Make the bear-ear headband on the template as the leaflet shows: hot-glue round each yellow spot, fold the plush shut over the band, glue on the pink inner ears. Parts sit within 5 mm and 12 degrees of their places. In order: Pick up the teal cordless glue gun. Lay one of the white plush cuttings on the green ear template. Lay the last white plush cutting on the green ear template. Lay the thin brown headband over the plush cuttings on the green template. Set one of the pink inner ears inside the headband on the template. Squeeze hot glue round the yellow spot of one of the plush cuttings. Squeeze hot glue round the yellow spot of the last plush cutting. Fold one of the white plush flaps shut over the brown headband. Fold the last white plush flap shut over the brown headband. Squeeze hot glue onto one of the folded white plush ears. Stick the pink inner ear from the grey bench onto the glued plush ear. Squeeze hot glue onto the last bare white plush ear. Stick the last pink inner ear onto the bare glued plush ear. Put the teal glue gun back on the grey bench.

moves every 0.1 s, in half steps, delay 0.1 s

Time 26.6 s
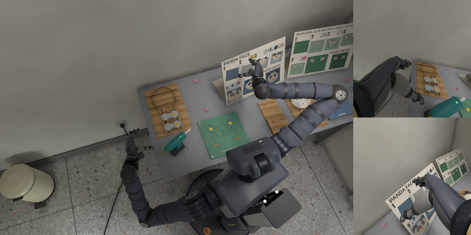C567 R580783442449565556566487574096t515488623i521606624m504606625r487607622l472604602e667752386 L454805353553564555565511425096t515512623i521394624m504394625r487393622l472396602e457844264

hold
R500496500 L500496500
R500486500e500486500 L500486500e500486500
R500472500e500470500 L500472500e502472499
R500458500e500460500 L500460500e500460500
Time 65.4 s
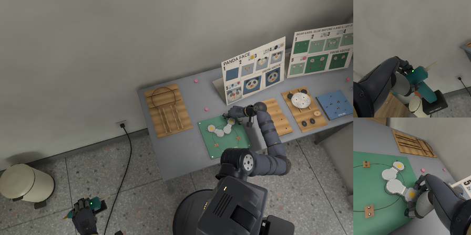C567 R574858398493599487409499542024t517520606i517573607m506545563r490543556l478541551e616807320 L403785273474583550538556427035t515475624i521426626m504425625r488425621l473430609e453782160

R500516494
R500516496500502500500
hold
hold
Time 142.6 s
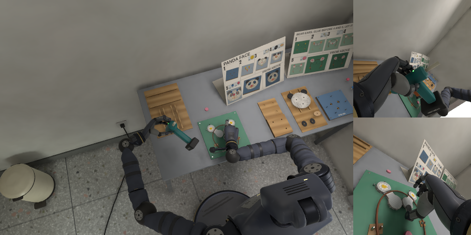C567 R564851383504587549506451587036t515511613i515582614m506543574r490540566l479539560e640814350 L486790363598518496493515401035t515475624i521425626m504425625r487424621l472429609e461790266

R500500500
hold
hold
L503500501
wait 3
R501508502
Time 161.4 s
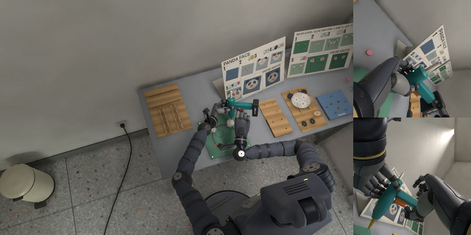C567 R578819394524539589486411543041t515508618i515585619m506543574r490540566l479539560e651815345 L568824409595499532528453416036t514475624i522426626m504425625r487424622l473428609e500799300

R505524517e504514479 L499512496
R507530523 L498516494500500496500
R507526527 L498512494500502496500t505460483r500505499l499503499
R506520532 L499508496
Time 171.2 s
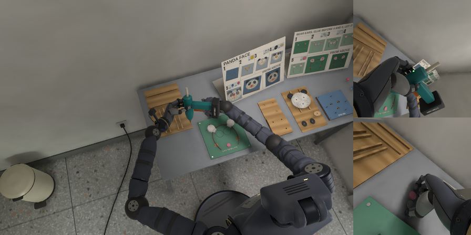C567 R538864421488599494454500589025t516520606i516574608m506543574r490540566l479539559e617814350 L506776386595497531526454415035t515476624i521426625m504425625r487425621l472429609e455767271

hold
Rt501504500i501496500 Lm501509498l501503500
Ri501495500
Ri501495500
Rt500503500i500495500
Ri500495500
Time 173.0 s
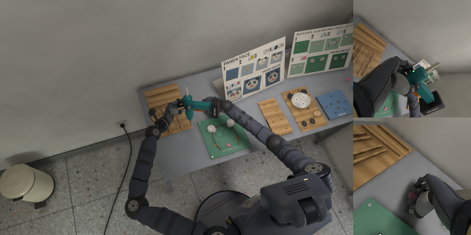C567 R538859420488599494453500589010t518529607i518563608m506544570r490540562l479539556e619814350 L506776386595497531526454415035t515476624i521426625m504425625r487425621l473428609e455767271

R556446462496482501500
R583464445496478501500m500500497r500501497l500500498
R599476434498476501500
R598478432498474501500m500500497r500501498l501501498
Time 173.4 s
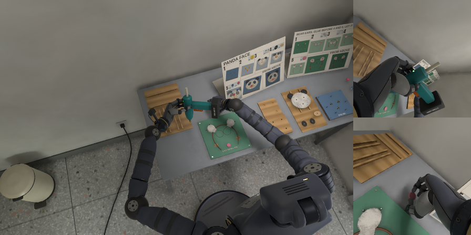C567 R552849411488599491443500582010t518529607i518563609m506544566r490540559l479540554e639816348 L506776386595497531526454415035t515476624i521426625m504425625r487425621l473428609e455767271

R595486431500472500500e621486475
R589498436502474499500
R561522458501480497500m500501498r499501499l500501499
R529540482500488500500
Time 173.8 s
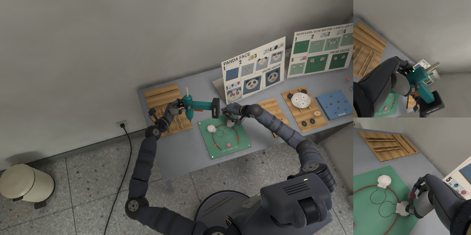C567 R571848398490599491428499570010t518529607i518563609m506544564r490541557l479541552e660813342 L506776386595497531526454415035t515476624i521426625m504425625r487425621l473428609e455767271

R507534495
R501514497i501492496m500501500r500501499l500501499
R499502498
hold
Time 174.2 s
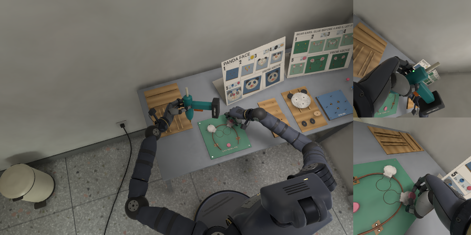C567 R572853396490599490426499567010t518529607i518563608m506545563r490542556l478542551e661813340 L506776386595497531526454415035t515476624i521426625m504425625r487425621l473428609e455767271

hold
hold
R500516500
R502528499
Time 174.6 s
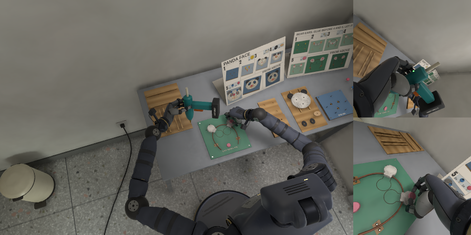C567 R572853396490599490426499567010t518529607i518563608m506545563r490542556l478542551e661814340 L506776386595497531526454415035t515476624i521426625m504425625r487425621l473428609e455767271

R501530497
R502520499
R500510500
hold
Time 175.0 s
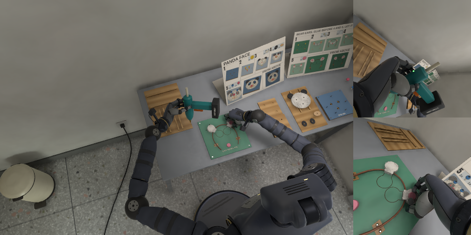C567 R573858396490599490426499567011t518529607i518563608m506545563r490542556l478542551e661815339 L506776386595497531526454415035t515476624i521426625m504425625r487425621l473428609e455767271

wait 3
R500502500t500502498i501496498
R500500500t500499500i500499500
Rt500498500i500501500
Rt500497500i500503500 L500498500
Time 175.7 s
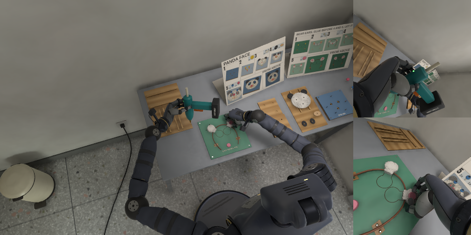C567 R573858396490599490426499567011t518528607i518563608m506545563r490542556l478542551e661815339 L506776386595497531526454415035t515476624i521426625m504425625r487425621l473428609e455767271

R502498499t499496501i499505500
R502494499t499492501i499509500m500499503r500499502l500499501
R502478499t498487504i498515503m500499506r500497503l501498505
R500458500498502501500t497484511i498517510r500499506l500499503 L504502499502500499500
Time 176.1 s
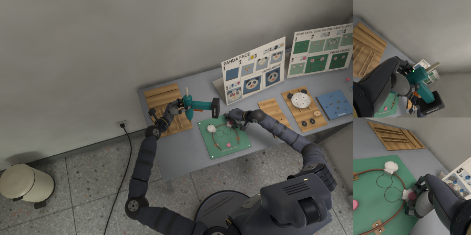C567 R573857396490599490426499567025t517519609i516573609m506544566r490541558l478541552e661814339 L506776386595497531526454415035t515476624i521426625m504425625r487425621l473428609e455767271

R498446501484508498500t498490508m500500506r500499504l501498505 L519518499505506502500
R497446503468516496500t498495505m500500505r500500503l500499504 L540540499511512506500
R493452505455522495500t500498501i500501501m500499505r500500502 L562560503519518510500
R493458505448526493500t500499501r500500502 L575570504525524514500
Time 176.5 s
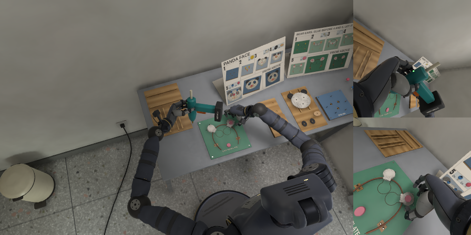C567 R572846396490595471434515573041t515508617i515585618m506544573r490540563l478539558e656811346 L514783386597499524521462410035t515476624i521426625m504425625r487425621l473428609e459776273

R493460503444526490500r500500502l501500501 L582574501530526516500
R492462501444526490500r500500502l501500501 L585572498534526514500
R493466499445528492500r500500502 L586574493535526512500e566580530
R493470499445528492500 L584576490536524509500e569572526
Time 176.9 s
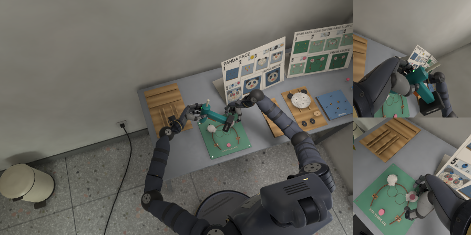C567 R570837395486577438451549572041t515508618i515585618m506543574r490540565l479539559e646808354 L532800385600507505506487401035t515476624i521426625m504425625r487425621l473428609e471793280

R492472497445528492500r500500501 L577582488535520505500
R491474493445528492500 L566584488530516505500
R490478491443526493500e475478523 L546576490523512504500
R491480489445526492500e493468526 L525558492516508502500
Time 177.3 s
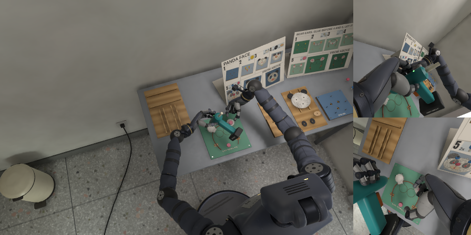C567 R568831393474546415467578553041t515508618i515585618m506543574r490540566l479539559e638804359 L546817383599512494493509401035t515476624i521426625m504425625r487425621l473428609e486806284

R492486486445528492500e503470523 L509532496
R490490480447528491500e505482513
R489496478454522493500e502494506 L499498498500500500500
R492500480465516495500e499504498
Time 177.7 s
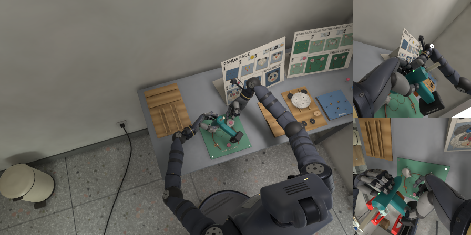C567 R565827389459514410480595524041t515508618i515585618m506543574r490540566l479539559e638800362 L547822382599513493491513401035t515476624i521426625m504425625r487425621l473428609e489808284

R495502487481510497500
R498502494494504500500
hold
R499500498500500500500 Lt505459482i499524493m500508499r501505500
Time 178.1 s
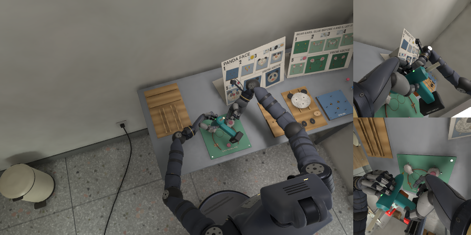C567 R564827388455507411482597517041t515508618i515585618m506543574r490540566l479539559e638801361 L547822382599513493491513401035t515476624i521426625m504425625r487425621l473428609e489808284

hold
hold
R498510490 L503506501501500497500
R494518481 L506514504
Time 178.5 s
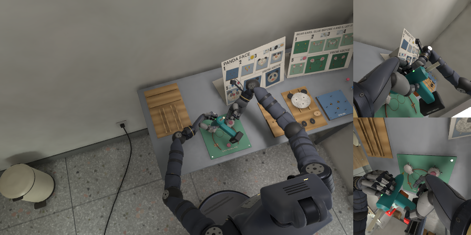C567 R564828387455507411482597517041t515508618i515585618m506543574r490540566l479539559e638801361 L547822382599513493491514401036t515476624i520426625m504425625r488425622l473429609e490808285

R491518473 L508518503501500497500
R488512470 L508514503
R485508467 L504508500501500497500
R485504467
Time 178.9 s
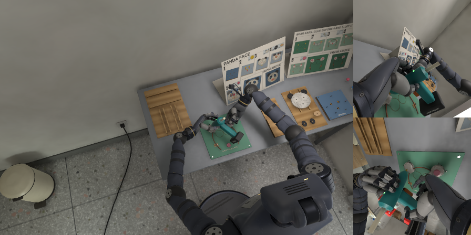C567 R561831381455507411482597517041t515508618i515585618m506543574r490540566l479539559e640805358 L548826383599512493491515401036t515476624i520426625m504425625r488425622l473429609e493810286

R485502469
R488502475
R493502483 L500498500
R497500493
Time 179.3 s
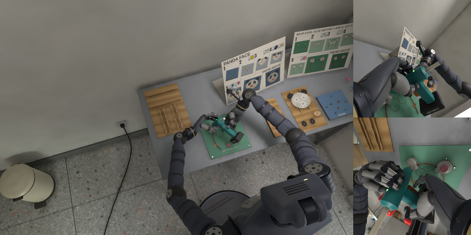C567 R559832376455507411482597517041t515508618i515585618m506543574r490540566l479539559e641807356 L548826383599512493491515401036t515476624i520426625m504425625r488425622l473429609e493810286

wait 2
R500502500t501506492i501492489 L500500500
Rt502512488i502488489
R500504500i501490492 L500502500
Rt500505497i499502500
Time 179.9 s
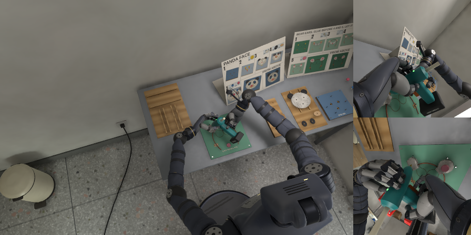C567 R559832376455507411482597517029t516516609i516577609m506543574r490540566l479539559e641807356 L548826383599512493492515401035t515476624i520426625m504425625r488425622l473429609e493810286

R502504499t499505503i500494500m500500499r500500499l500500499 L499502498
R502504499t500515501i502484495m500500497r500500497l500500497 L499502498
Rt502525496i504475490 L499502498
Rt502524494i504480491m500500497r500500497 L499500498
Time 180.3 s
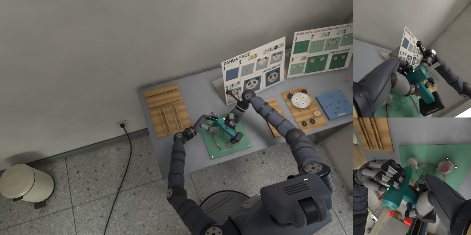C567 R559833376455507411482597517022t516520611i517571608m506543572r490540564l479540557e641808355 L548827383599512493492515401036t514476624i520426625m504425625r488425622l473428609e494810286

R502500499t503523486i504481489m500500497r500500497l501501498 L501500497
Rm500500497l501501498 L501500497
Rm500500497r500500497l501501498
Rt502521490i503483491m500500497r500500497l500500498
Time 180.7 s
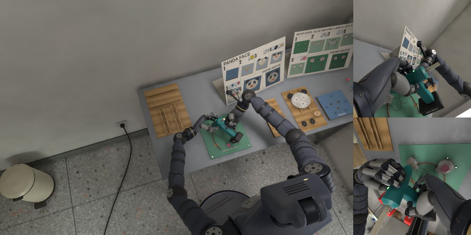C567 R559833375455507411482597517021t517521609i518570607m506543569r490540561l479540555e641808355 L548827384599512494492515401035t515476624i520426625m504425626r488425622l473428609e494810286

Rt501517493i502487494m500500497l500500498 L501500497
Rt500513495i501490496m500500497r500501498l500500498
Rt500509496i500494497m500500497r500501498l500501498
R506498500t500508496i500495498m500501498 L505498496m500509498r500506499l499503500
R513498499t500507497i500496498r499501499 L511498496
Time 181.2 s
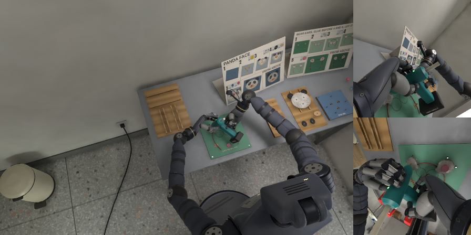C567 R559833375455507411482597517021t517521608i517570607m506543564r490541557l479541552e641808355 L549827384599512494492515401036t515476624i520426625m504425626r488425622l473429609e494810286

R509500496m500502499 L510500492
R504500494i501494498r500502499 L502498488
R497498493t501508497i501493497 L496498489
R495498493t501509497i501492497r500502499 L494498490
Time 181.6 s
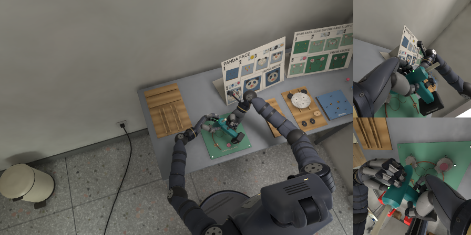C567 R560833374455507411482597517022t516521608i517571607m506545563r490542556l478542551e643808354 L550827382599512494492515401035t515476624i520426625m503425625r487425622l472429609e494811285

R492500497t501512496i502489496 L491498493
R492500501t501513496 L490498496
R491498506 L491498499
R492498507 L493500503
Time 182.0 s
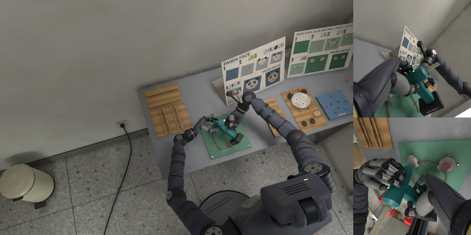C567 R558833373455507411482597517022t517521608i517570607m506546562r490543556l478542551e642808355 L548827382599512494492515401035t515476624i520426625m503425625r487425622l472429609e493811284

R496498510 L494498507
R500498511t501512496i501490497 L499498507
R504500511 L502498506
R506500509t501511497 L504500505
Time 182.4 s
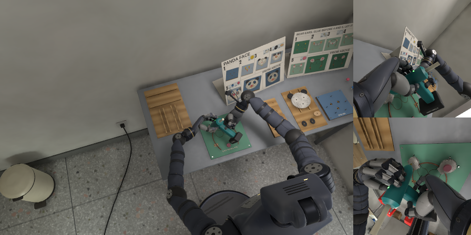C567 R558833375455507411482597517022t517521608i517570607m506546562r490543556l478542551e640808355 L547827383599512494492515401035t515476624i520426625m503425625r487425622l472429609e494810286

R505498507 L503498503
Rt501510497i502491497
Ri501492497
Rt500509497
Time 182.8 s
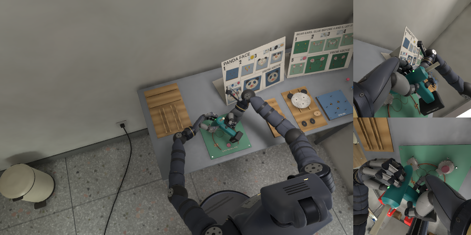C567 R558833376455507411482597517022t517521608i517570607m506546562r490543556l478542551e640807356 L548827384599512494492515401035t515476624i520426625m503425625r487425622l472429609e495810287

R501500502t500507498i500494498
R503502503t500502499i500498499 L504500499l501502500
R508502503t500499500i500501500 L508500499
R511504500t500498500i500502500 L509498496
R509502496t499497500i500502500 L510496494
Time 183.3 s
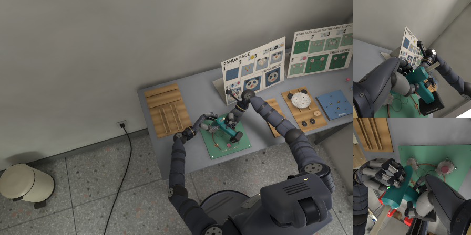C567 R559833376455507411482597517026t517519609i516573608m506546562r490543556l478542551e641808355 L549828384599512494492515401035t515476624i520426625m503425625r487425622l472429609e495810287

R505498496t498497499i500502499 L506494493
R502492499t497492504i499508505m500499505r500498504l500500503 L501490497
R500486500i498508506m500499506l500499503 L499486498e487492499
R500482500t498494505i498507506m500500506r500498507l501498506 L497482499
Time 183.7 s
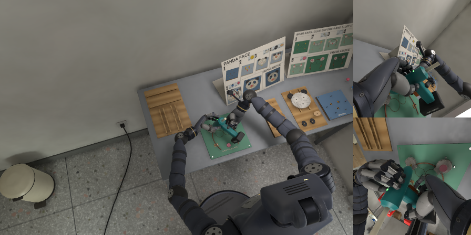C567 R560833376455507411482597517036t515512611i516580611m506545565r490542558l478541553e642807355 L550826383599512493492515401035t515476624i520426625m503425625r487425622l472429609e494810286

R500480500t501500501i500501501m500500506r500500504l500499503 L497478499
R501476502t501502499i500498499m500499505r500500502l500500503 L502476499
R509476516m500499504r500500502l500500502 L502478499
R518476534 L500478500
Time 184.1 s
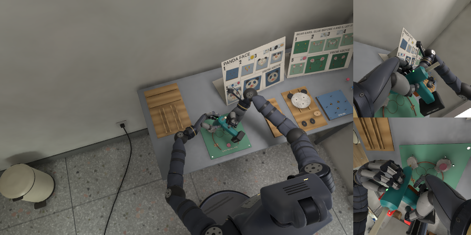C567 R560828376455507411482597517038t515510613i515583613m506544572r490541562l478540557e642806357 L550822383599512493491515401035t515476624i520426625m503425625r487425622l472429609e491809286

R527478550m500500501r500500502 L498482501
R530482557r500500502l500500501 L495484498
R530488559e489462530 L474486484
R526492554507496501500r500499501e493456531 L449486469
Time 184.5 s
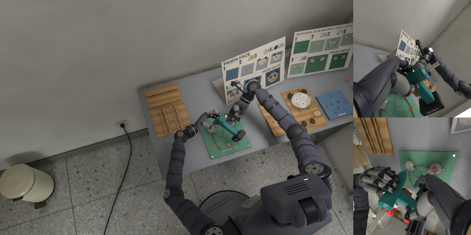C567 R566824387455507411482597517037t515511612i515582613m506544574r490541565l478540559e640799362 L549819383599512493491515401035t515476624i520426625m503425625r487425622l472429609e489808284

R523496540520490503500l501499501e503464523 L420488452
R515500522536482505500 L405486441
R509506496548476507500 L397484438
R503512475555474508500 L397484438
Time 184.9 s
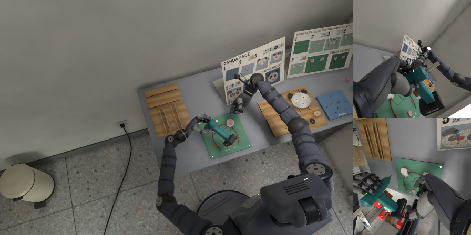C567 R571825395463523410477592532037t515511612i515582613m506544574r490540566l479539560e643795365 L532816373599512494492515401035t515476624i520426625m503425625r487425622l472429609e477807272

R501518459557472507500 L397486438
R497520449557472507500 L398484440
R494524442555472508500 L398484440
R492528438555472508500e549520465 L403486442
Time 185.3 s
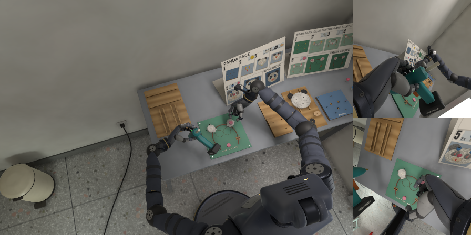C567 R571830386479557421463570561037t515511612i515582613m506544574r490540566l479539560e654797359 L510813360599512494492515401035t515476624i520426625m503425625r487425622l472429609e469804261

R492532437555472508500 L420488452e487496468
R491534435555472508500 L441490466t504459482m501509498l500503500
R493536436553472509500 L471496482
R492538438553474509500 L491496495
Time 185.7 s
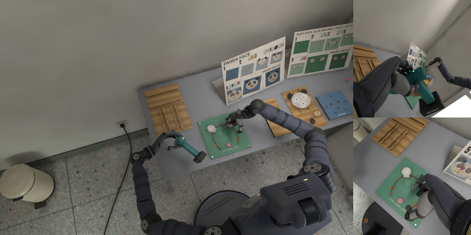C567 R569838374490584447445539574037t515511612i515582613m506544574r490540566l479539560e664801352 L494811351599512494492515401035t515476624i520426625m504425625r487425622l472429609e467803255

R494542442551474508500
R494544448546476507500
R496542463540480508500
R497538475533484506500
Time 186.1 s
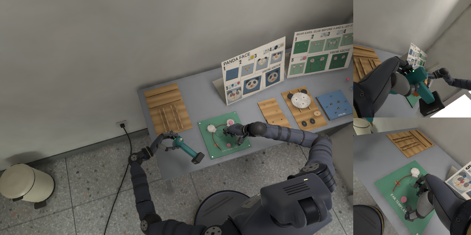C567 R568848364492597479430510571037t515511612i515582613m506544574r490540566l479539560e670805344 L494811351599512493492515401035t515476624i520426625m504425625r487425622l472429609e467803256

R499526487519490503500
R500510494507496501500
R500502500
hold
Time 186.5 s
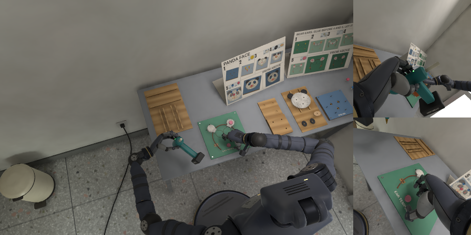C567 R568852362490599490426499567037t515511612i515582613m506544574r490540566l479539560e671806341 L494811351599512493491515401035t515476624i520426625m504425625r487425622l472429609e467803256

hold
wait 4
R503500501
hold
hold
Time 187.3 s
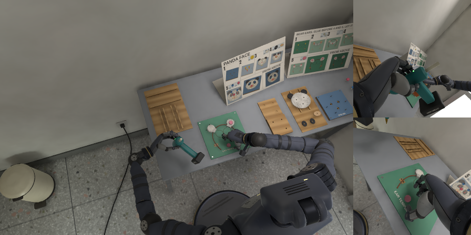C567 R568852362490599490426500567037t515511612i515582613m506544574r490540566l479539560e671806341 L494811351599512493491515401035t515476624i520426625m504425625r487425622l472429609e467803256

hold
R500514500t501506494i501495494
R501530502
R503538501i501496496
